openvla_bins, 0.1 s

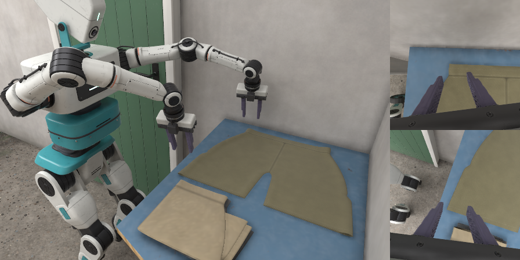R -46 65 1098, 12 68 72, 95 14 -29, 56. L 266 -73 1371, 12 68 73, 95 15 -29, 56. Base. Camera 1533, 1 -87 -50

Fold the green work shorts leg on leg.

129 132 132 129 133 131 106 130 129 132 130 133 131 106 128 128 128
